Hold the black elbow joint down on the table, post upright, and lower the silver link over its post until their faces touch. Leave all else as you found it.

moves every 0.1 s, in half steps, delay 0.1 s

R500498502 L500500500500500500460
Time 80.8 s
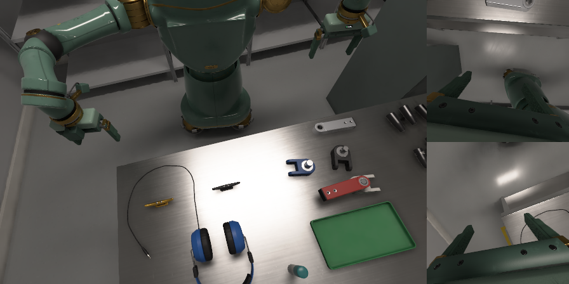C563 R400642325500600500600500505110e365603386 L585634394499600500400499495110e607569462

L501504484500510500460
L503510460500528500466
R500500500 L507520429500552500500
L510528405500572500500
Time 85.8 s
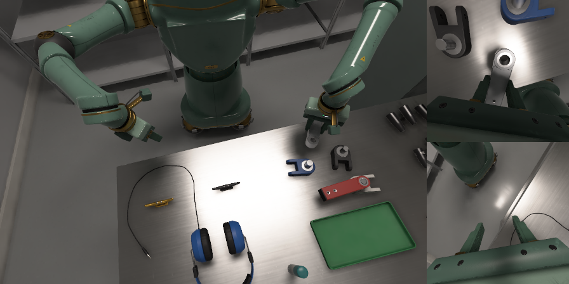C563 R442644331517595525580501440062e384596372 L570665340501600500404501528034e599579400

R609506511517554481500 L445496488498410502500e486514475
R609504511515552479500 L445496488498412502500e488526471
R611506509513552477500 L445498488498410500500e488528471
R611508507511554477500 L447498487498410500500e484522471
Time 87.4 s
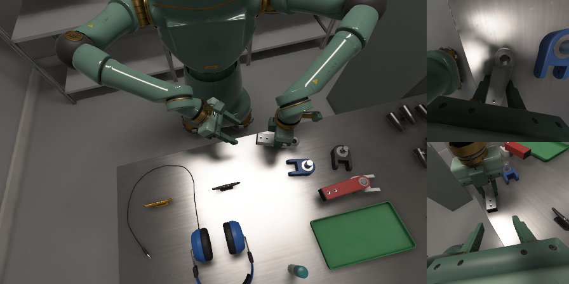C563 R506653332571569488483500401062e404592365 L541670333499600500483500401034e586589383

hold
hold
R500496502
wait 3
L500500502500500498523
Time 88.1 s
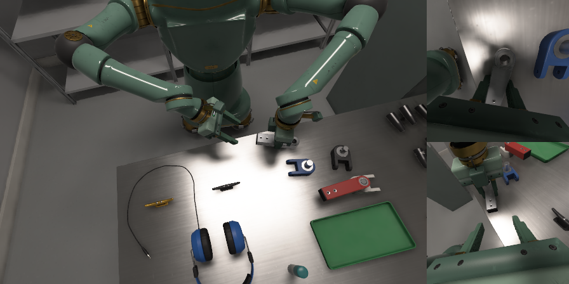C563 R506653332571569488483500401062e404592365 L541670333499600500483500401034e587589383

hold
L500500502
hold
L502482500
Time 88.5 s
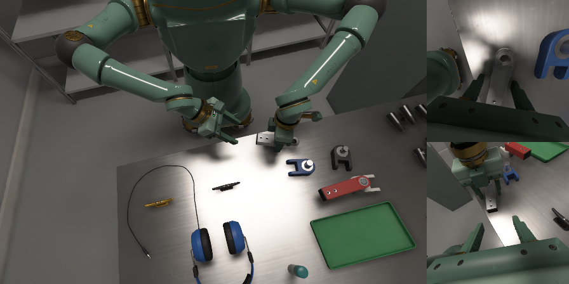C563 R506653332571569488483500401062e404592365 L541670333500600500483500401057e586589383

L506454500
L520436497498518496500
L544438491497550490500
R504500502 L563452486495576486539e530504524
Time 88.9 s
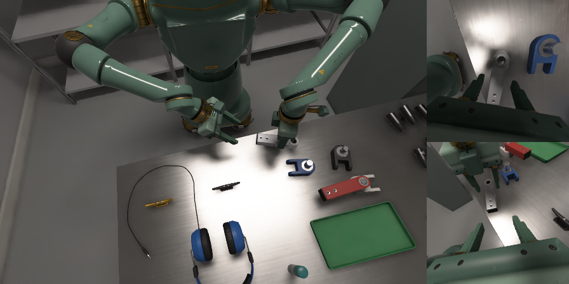C563 R506652332571569488483500401062e404592365 L544661332502600499474499403057e587585385

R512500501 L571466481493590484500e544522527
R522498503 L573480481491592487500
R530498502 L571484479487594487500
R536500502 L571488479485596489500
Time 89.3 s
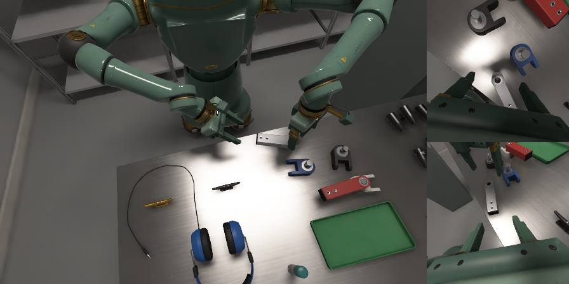C563 R509653332571569488483500401062e406592364 L559654328508599490422500438096e595588391

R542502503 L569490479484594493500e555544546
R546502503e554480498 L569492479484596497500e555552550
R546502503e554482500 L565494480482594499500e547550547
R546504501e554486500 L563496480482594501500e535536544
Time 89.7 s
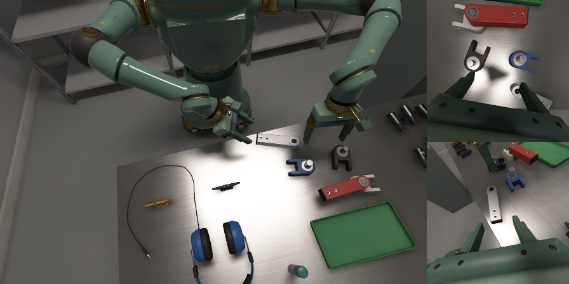C563 R518653333571569488484500401062e415589363 L573653324499597474400499502096e606596400

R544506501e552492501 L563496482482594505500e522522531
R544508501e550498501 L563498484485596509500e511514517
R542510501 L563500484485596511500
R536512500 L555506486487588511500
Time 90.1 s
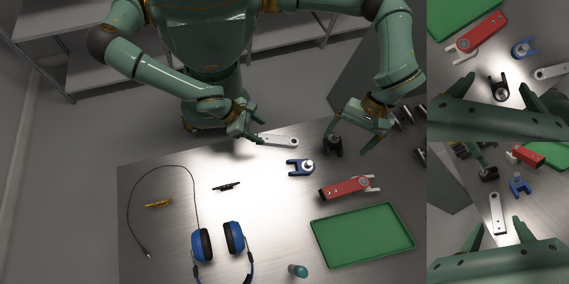C563 R528655333571569488484500401062e426588364 L587652320475593472423498564096e612602407

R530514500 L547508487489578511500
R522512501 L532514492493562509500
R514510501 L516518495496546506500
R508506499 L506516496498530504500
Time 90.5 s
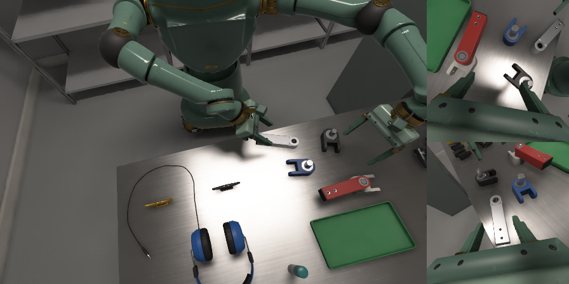C563 R534658332571569488484500401062e433591363 L595655317455588484465500594096e607606399

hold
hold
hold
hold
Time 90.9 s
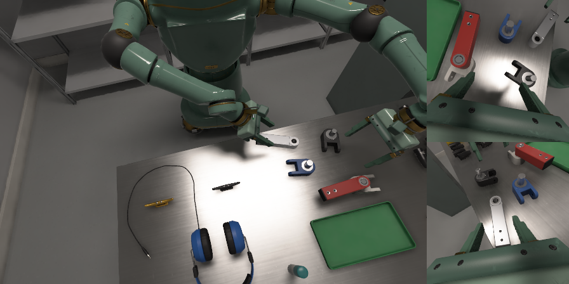C563 R534659332571569488483500401062e434592363 L596656317453587488474500597096e603608393

hold
L498498502
L498498506500500500507
R506504502 L495496522498500502500
R514512501 L491496543
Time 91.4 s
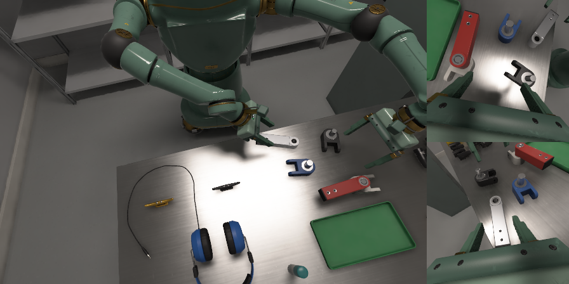C563 R534659332571569488483500401062e434592363 L596656318453587488474500596103e603608394

R520518501 L486498561498498502500
R520520499 L480504563498498504500
R520522497500502500500 L473522550500498504500e530496554
R520522497 L468538530500498504500e516498529
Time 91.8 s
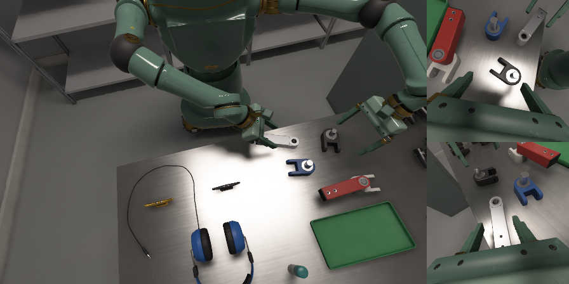C563 R538663332571569488484500401062e437595363 L592657329452586485472501596103e612608407

R518518497 L467544512e505498508
R514516499 L472542502e498500494
R512510499 L480530497
R508508501 L488520499
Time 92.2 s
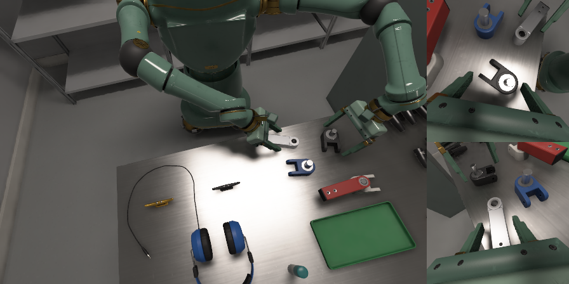C563 R542667331571570488483500401062e442599363 L586666331451586485472500596103e614607410

R504504500 L494510500
hold
hold
hold
R500498502500500500460 L500500500500500500460
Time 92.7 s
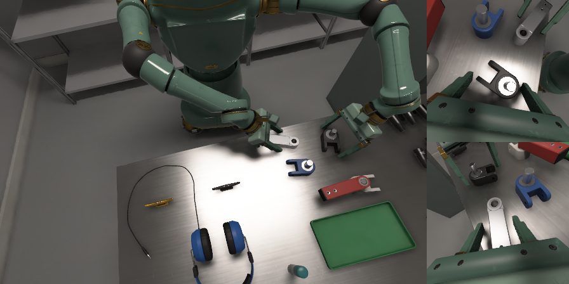C563 R543668331571569488483500401062e443600363 L585668331451586485472500596103e614608409

R500498502500500500460 L500500500500500500460
R500498500500500500460 L500498502500500500460
R500498500500500500490 L500498502500500500490
R500496500500500500490 L498498500500502500490
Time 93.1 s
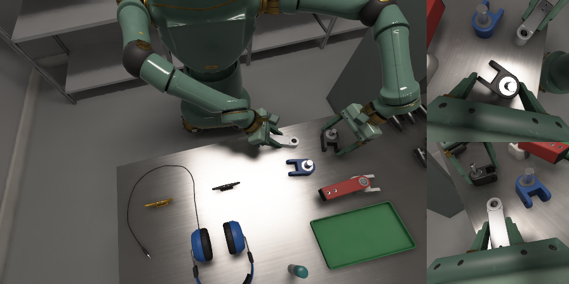C563 R543668331571570488483500401035e443600363 L585668330451586485472500596087e614608409

R502480502500500500490 L486498497500506500490
R506458506 L472498494500512500500
R525436514 L457498491500518500500
R544428525 L451498489500520500500
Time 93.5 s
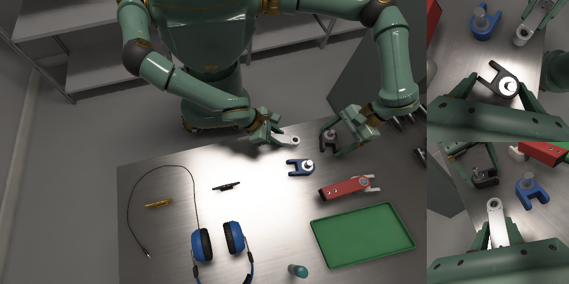C563 R543664331571570488483500402035e443598364 L582668330450586488476500597087e613607407

R556438530500500502500 L455498489500518500500
R554460529 L467498492500514500500
R546480523 L482502495
R533490518 L492504499
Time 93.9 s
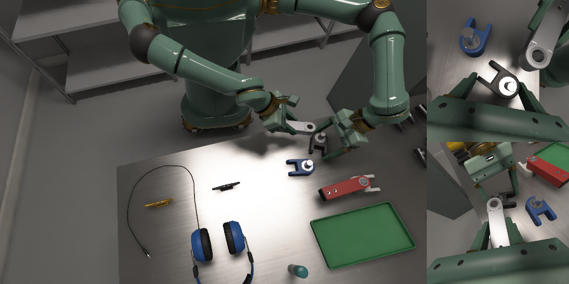C563 R555652337570571488483500401035e454591369 L573668327449586494489500599087e608607400

R517496511
hold
hold
hold
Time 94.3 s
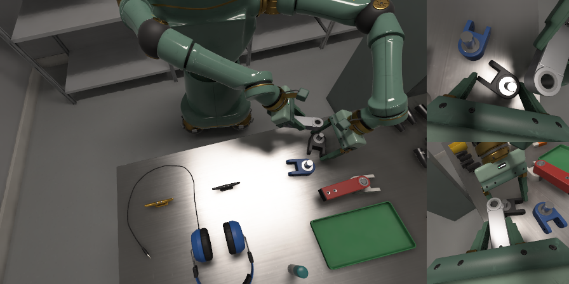C563 R558652339570571488483500402035e456591370 L573668327449586494489500599087e608607400

hold
R500496500
R500496498
hold
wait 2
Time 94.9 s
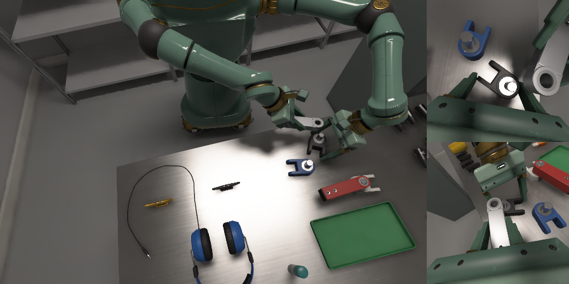C563 R558652338570571488483500402035e456591370 L573668327449586494489500599087e608607400

R500498498
R502498494
R505498492
R505496492
R505496492
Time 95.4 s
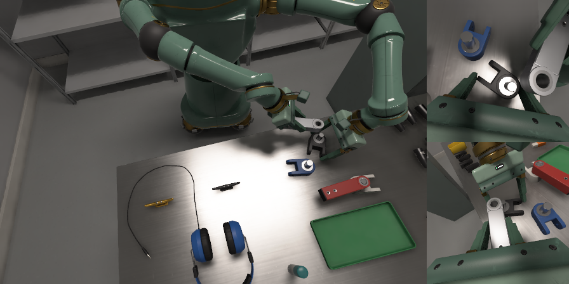C563 R559652337570571488483500401035e457593370 L573668327449586494489500599087e608607400

R505498492
R507498491
R507498489
R505498490
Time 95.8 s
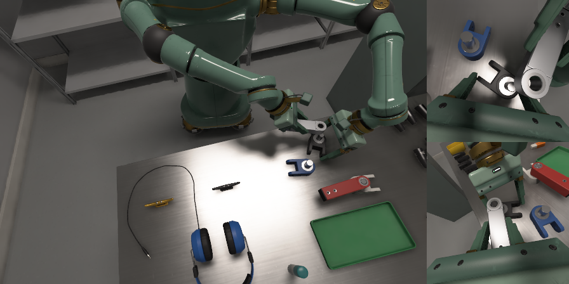C563 R560652335570571488483500402035e458595370 L573668327449586494489500599087e608607400

R505498490
R505498490
R505500492
R503500492
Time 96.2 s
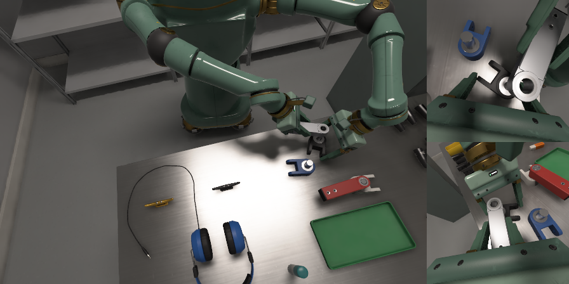C563 R562653332570571488483500402035e460599370 L573668327449586494489500599087e608607400

R504500496
R502502498
R500504500
R498506500
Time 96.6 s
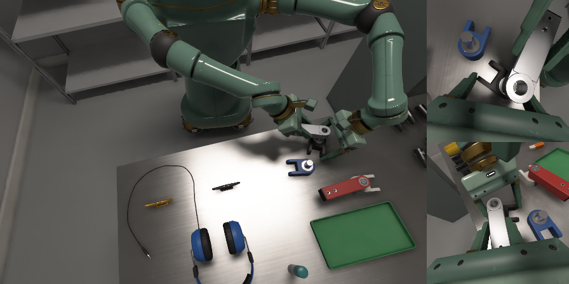C563 R562653332570571488483500402035e461600370 L573668327449586494489500599087e608607400

R498506502
R500508500
R498510500
R498512500
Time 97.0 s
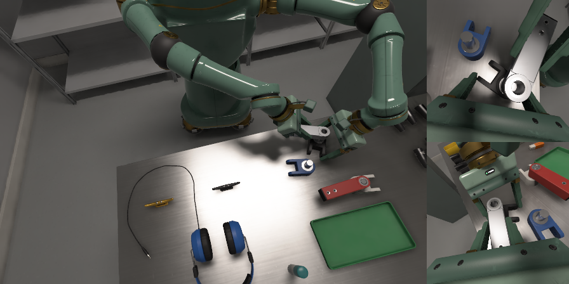C563 R562655332570570488483500402035e461601370 L573668327449586494489500599087e608607400

R498508500
R498510500
R498510500
R498510500
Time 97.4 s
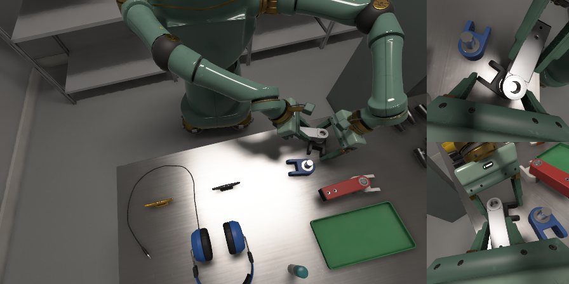C563 R562658332570570488483500401035e461603370 L573668327449586494489500599087e608607400

R498508500
R498508500
hold
hold
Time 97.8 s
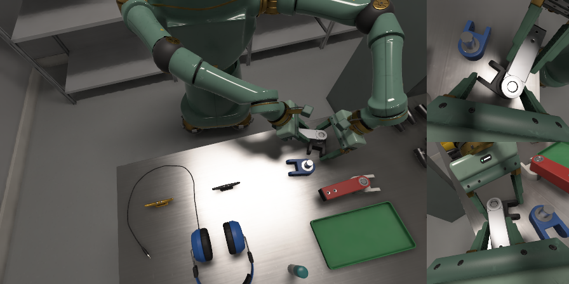C563 R562661332570570488483500401035e461605370 L573668327449586494489500599087e608607400

R500500500500500502500
hold
hold
L500502502
R500500502500500502521 L500500502
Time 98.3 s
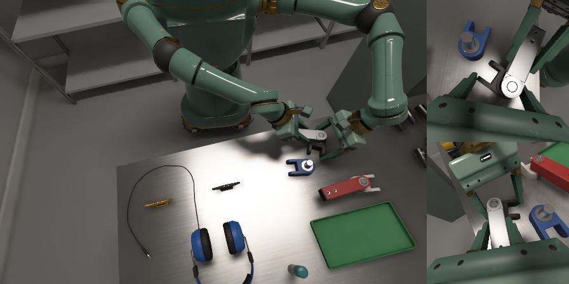C563 R562661331570570488483500401035e461605370 L573668327449586494489500599087e608607400

L500498502
hold
hold
R496496502
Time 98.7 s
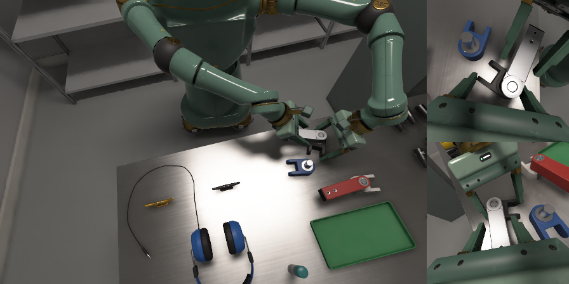C563 R562661331570571488483500401056e462605370 L573668327449586494489500599087e608607400

R486484503
R474470506 L502498502
R456452507e455436489 L516498497500496500500
R445440510 L533498490500494500500
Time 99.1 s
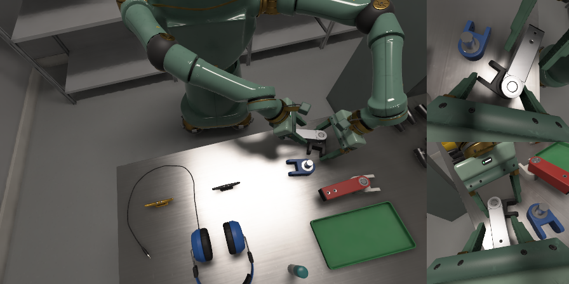C563 R559657332570571488483500401056e459601369 L573668327449586494489500599087e608607400

R439432510 L549498483500490500500
R439434512 L553498478500486500500
R445442512 L549498481500488500500
R457456511 L535498486500492498500
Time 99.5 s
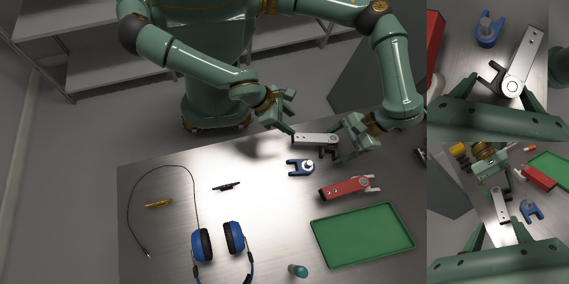C563 R546643334570570487483500402056e446586368 L583668323449585490481500598087e608608400

R476474506 L520498493
R490490503
hold
hold
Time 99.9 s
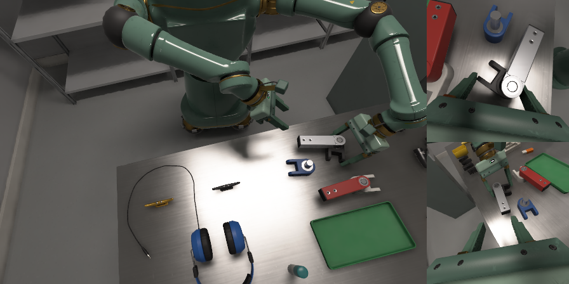C563 R542639335570571488483500401056e440581368 L586668322449586489479500598087e607608398

L500498500500498500517
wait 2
R500498502
L502496502
L510484503
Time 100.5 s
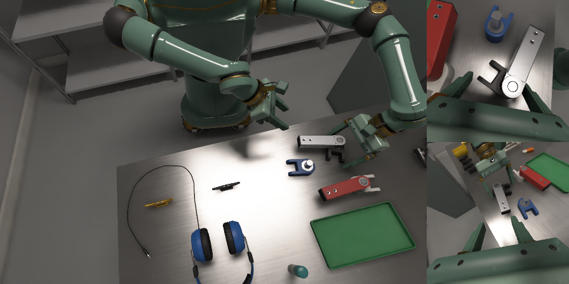C563 R542639335570571488483500401056e440581368 L587668322449586489478500598104e607608398

L518466507
L531444510
L543430511
L551424511
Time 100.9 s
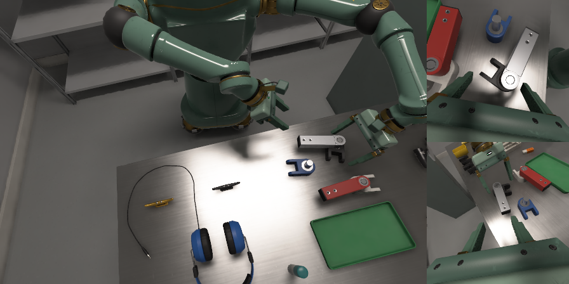C563 R542639335570571488483500401056e440581368 L590662323449586489478500598104e608606400

L549428511
L543438509
L533454510
L518474505
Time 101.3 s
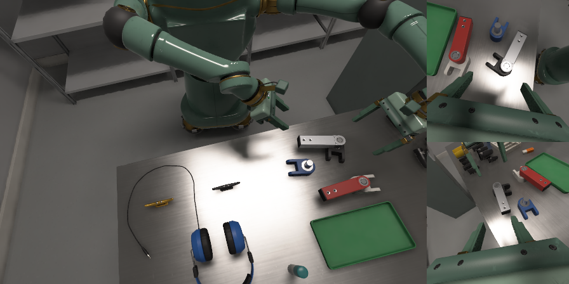C563 R542639335570571488483500401056e440581368 L600647325449585488478500598104e607602400

hold
L500498502
hold
hold
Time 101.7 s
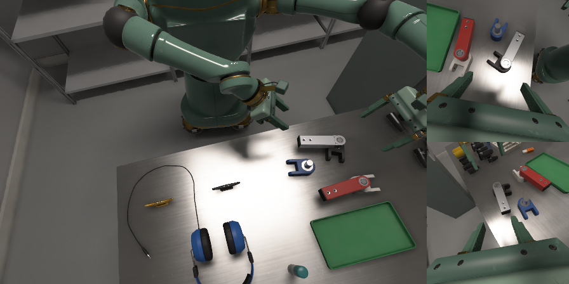C563 R542639335570571488483500401056e440581368 L603644325449586489479500598104e607603399

hold
hold
hold
hold
